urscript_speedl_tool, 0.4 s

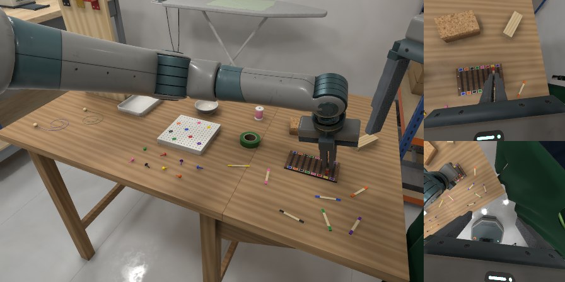R 279 257 310, 0 100 0, 42 0 -91, 128. L 308 526 589, 29 92 25, 90 -17 -41, 5. Camera 557, 0 61 79, 100 1 0

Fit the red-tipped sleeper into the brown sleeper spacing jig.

speedl(in_tool([0.000, 0.000, 0.000, 0.00, 0.00, 0.00]), a=5) # right
rq_move(0) # right
speedl(in_tool([-0.005, -0.003, 0.007, 0.00, -0.01, 0.00]), a=5) # left
rq_move(255) # left
